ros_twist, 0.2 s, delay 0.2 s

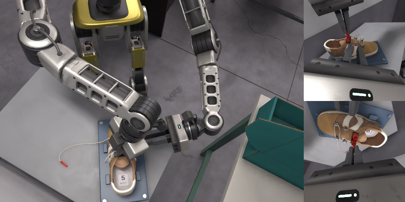R 580 -61 983, 12 -34 -93, 94 33 0, 5. L 558 30 954, -1 -98 -20, -90 9 -43, 16. Base. Camera 728 -59 1647, -38 18 -91, 22 97 9

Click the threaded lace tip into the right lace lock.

right_twist: {linear: {x: 0.000, y: 0.000, z: -0.029}, angular: {x: 0.00, y: 0.00, z: 0.00}}
right_gripper: {position: 0.000}
left_twist: {linear: {x: 0.000, y: 0.000, z: 0.000}, angular: {x: 0.00, y: 0.00, z: 0.00}}
left_gripper: {position: 0.015}
cmd_vel: {linear: {x: 0.000, y: 0.000}, angular: {z: 0.00}}
